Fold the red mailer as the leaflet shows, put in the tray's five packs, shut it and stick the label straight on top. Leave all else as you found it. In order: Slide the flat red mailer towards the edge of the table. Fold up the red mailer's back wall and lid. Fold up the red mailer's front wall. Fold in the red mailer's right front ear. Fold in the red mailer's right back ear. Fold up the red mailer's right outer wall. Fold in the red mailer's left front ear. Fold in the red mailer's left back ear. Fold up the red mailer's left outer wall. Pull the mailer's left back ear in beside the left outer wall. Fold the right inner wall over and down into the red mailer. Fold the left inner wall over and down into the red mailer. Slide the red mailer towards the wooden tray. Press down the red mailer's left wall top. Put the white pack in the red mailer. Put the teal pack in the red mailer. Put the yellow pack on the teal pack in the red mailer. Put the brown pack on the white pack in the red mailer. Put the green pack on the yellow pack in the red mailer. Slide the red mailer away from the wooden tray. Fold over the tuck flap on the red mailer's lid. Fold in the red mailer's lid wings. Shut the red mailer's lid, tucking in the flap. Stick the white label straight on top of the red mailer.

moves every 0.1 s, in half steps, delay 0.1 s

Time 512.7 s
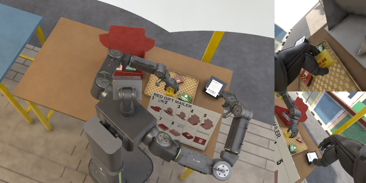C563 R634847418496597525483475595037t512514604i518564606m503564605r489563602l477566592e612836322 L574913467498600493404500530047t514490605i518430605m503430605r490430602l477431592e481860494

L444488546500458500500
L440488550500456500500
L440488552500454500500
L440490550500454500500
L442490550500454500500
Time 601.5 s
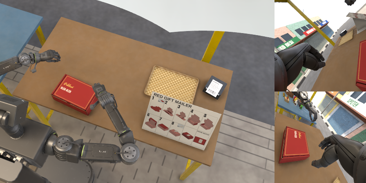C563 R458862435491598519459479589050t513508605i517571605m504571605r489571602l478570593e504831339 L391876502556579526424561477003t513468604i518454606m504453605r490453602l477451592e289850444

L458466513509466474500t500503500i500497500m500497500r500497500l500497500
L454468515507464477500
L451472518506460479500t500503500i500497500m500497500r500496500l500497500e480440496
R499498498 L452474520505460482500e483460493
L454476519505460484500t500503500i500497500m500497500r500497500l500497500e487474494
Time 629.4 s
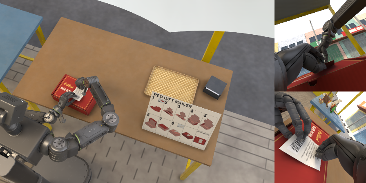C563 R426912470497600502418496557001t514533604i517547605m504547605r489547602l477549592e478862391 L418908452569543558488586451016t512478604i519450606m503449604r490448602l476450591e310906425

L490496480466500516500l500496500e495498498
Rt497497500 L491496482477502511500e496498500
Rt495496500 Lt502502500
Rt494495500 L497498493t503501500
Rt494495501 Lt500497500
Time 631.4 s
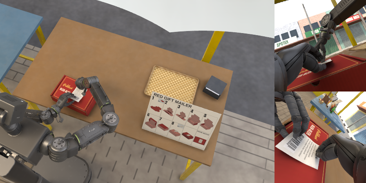C563 R426912470497600502418496556000t514536603i518544605m504545604r489547602l477549592e478862391 L416908448565559548480574435016t513475604i518446606m503447605r490446602l476445591e308906424

Rt499500500m499501501 L456480472
Ri500499500 L427468500e432474510
R493502495t499504498i500497499m499500500 L406460530e407450529
R483486488499502498500t500507498i500495499m500499500 L398458551e396434538
R471476472500508500500t500506498i500496499 L404466568e402422540
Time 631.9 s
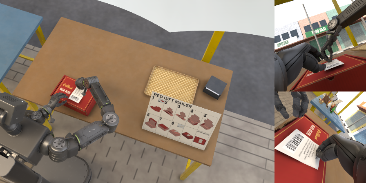C563 R425912470497600502418496556000t513536603i518545604m503544604r489547602l477549592e478862391 L403903447565560548480573435016t513475604i518446606m503447605r490446602l476445591e298903423

R465476450500518500500t499495502i500502501m500503501 L416478584e412416542
R471492443500520500500m500503501 L427486597e424414541
R478512455500516500500 L433492605e435416536
R489524477 L435494609e443418529
R496526491 L434496612
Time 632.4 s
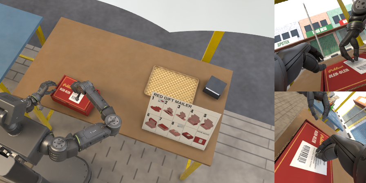C563 R419911461498600502424497565002t512532604i518547606m503547605r489547602l477549592e481860386 L386899466565559548480574435016t513475604i518446606m503447605r490446602l476445591e278885432

R498518496 L434496612
R500512496 L433494610
R499510494500502500500t501500500 L446496590
R497510490 L466498554
R491508482498506501500 L486498522
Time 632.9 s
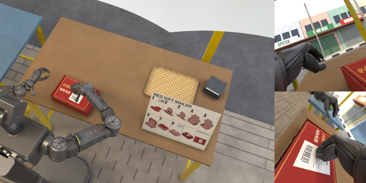C563 R419912461498600503425497566001t511533604i518547606m503547605r489547602l477549592e481861386 L373898489565559548480574435016t513475604i518446606m503447605r490446602l476445591e269870435

R486508471498510501500t503498501
R480508459499514503500
R478508450501518502500t505497501
R481508456500514500500t504496501 L500500496
R488510470
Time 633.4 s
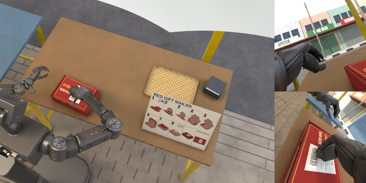C563 R416913454497600503431496573000t512534604i518546605m503546605r489547602l477549592e483862382 L371898491565559548480574435016t513475604i518446606m503447605r490446602l476445591e269869436

R495494485t503495502
R499466494
R521442497
R561430497t499500500
R598434495t498502499
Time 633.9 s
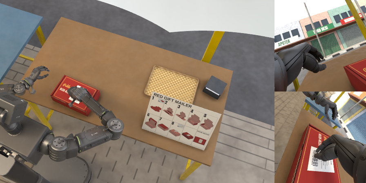C563 R416907452498600502433497574005t515529606i518547606m503547605r489547602l477549592e484861381 L372898491565559548481574435016t513475604i518446605m503447605r490446602l476445591e269869435

R617438495e537450442
R622440495e532454442
R621440498t499501500e526460448
R598450495e517472461
R558468497
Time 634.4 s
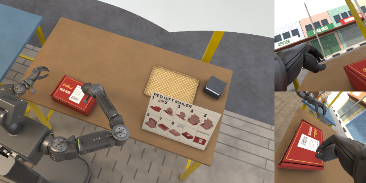C563 R441894451498600503433496574002t513532605i518547606m503547605r489547602l477549592e492851369 L372898490565559548480574435016t513475604i518446606m503447605r490446602l476445591e269869435

hold
hold
R500500500
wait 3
R501500497 L500498496
hold
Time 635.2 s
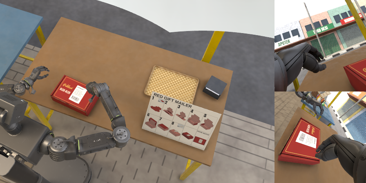C563 R446891451498600502433497574002t513532605i518547606m503547605r489547602l477549592e493849366 L372898490565559548480574435016t513475604i518446606m503447605r490446602l476445591e269869435

hold
hold
R506492484t500498500i500502500m500502500r500502500l500502500 L494492496t500503500i500497500m500496500r499497500l500496500
R512486470 L489486496
R516480459t500492500i500507500m500507500r500507500l500507500 L487482495t500508500i500492500m500492500r500492500l500491500
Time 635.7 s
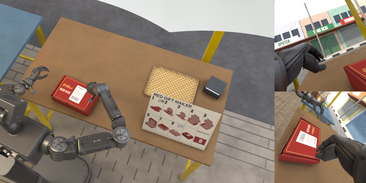C563 R447891450498600502433497574004t513531605i518548606m503548605r489548602l477550592e493849365 L371897490565559548480574435019t512477604i518445605m503445605r490444602l477443591e269869435

R519478456t500498500i500502500m500502500r500502500l500502500 L487482495t500502500i500497500m500498500r500497500l500498500
R519478456t500494500i500506500m500506500r500505500l500506500 L487482495t500506500i500494500m500494500r500494500l500494500
R520480457t500498500i500501500m500501500r500501500l500502500 L487482495t500502500i500498500m500498500r500498500l500498500
R518480458t500493500i500507500m500507500r500507500l500507500 L485480496t500507500i500493500m500493500r500493500l500493500
R518480458t500499500i500501500m500501500r500502500l500501500 L485480496t500502500i500498500m500498500r500498500l500499500
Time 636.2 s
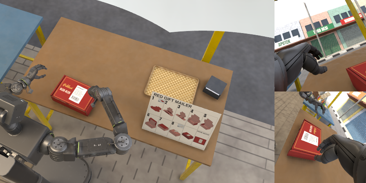C563 R451887441498600503433497574016t513525605i518554606m503554605r489554602l477556592e495847356 L368894489565559548480574435033t512483604i518438606m503438605r489437602l477435591e266864435

R517478456t500494500i500506500m500506500r500506500l500506500 L485480496t500507500i500494500m500494500r500494500l501497500
R516480459t500490500i500510500m500510500r500510500l500509500 L487484495t500511500i500490500m500490500r500490500l500491500
R512486470t500485500i500515500m500515500r500514500l500515500 L491488495t500515500i500485500m500485500r500485500l500486498
Rt500483500i500517500m500517500r500516500l500516499
Rt500484500i500515500m500515500r500515500l500513497 Ll500495498
